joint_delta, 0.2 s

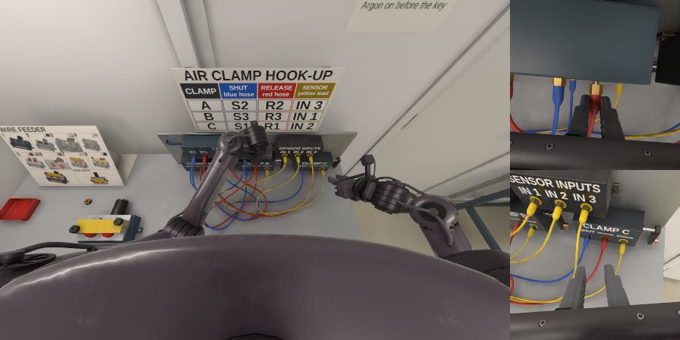R joints -39 37 24 132 -50 -33 57, 399 -294 223, 63 19 -75, 28 -96 -1, 22. L joints 18 -5 -25 88 -49 -95 74, 506 -7 180, 26 0 -97, 0 -100 0, 13. Torso joints 934. Base. Head 0 60. Camera 119 -3 778, 50 0 -87, 0 -100 0

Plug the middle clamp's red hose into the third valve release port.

R504502497497499500501500 L514503498486504509499487 B500500500 E499499
